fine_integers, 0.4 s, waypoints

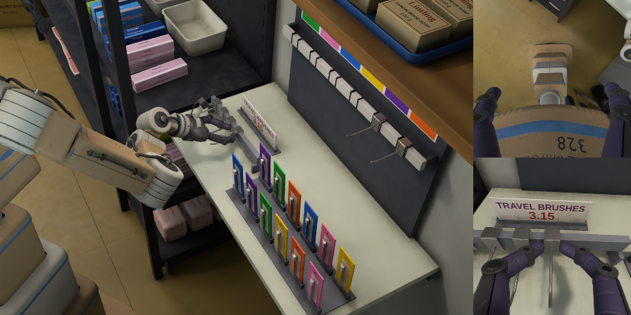R 522 -420 66, 70 -51 -50, -58 -81 0, 19, tips 0 -18 146, 0 18 147. L 283 -26 437, 0 0 -100, 0 -100 0, 126, tips 0 75 146, 0 -74 147. Base. Camera -442 -917 1124, 61 30 -73, 45 -89 1
52213,-42041,6555,23642,-7596,13615,1900,0,-1803,14635,0,1756,14663,28294,-2640,43692,-31392,1,29,12610,0,7457,14601,0,-7407,14654,0,0,0

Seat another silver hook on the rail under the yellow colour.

52687,-42378,3927,23670,-7589,13602,1915,0,-1779,14611,0,1742,14692,28311,-2592,43685,-31397,0,43,12610,0,7457,14601,0,-7407,14654,3,2,-2
